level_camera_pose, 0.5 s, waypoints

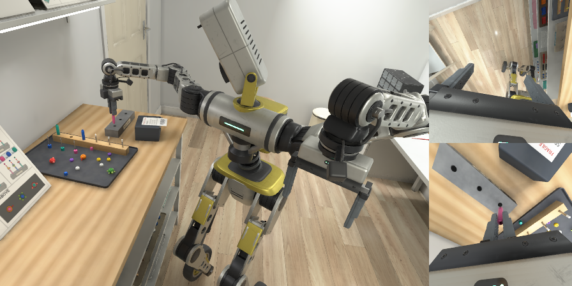R -404 626 1235, 0 100 0, 72 0 -70, 11. L 231 368 418, 0 100 0, -81 0 58, 110. Base. Camera 742, 5 52 85, 99 -10 0
R399656559500600500572500430011 L558592354500600500419500558110 B500500500

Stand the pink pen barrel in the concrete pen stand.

R399661560500600500572500431009 L558592355 B499500500
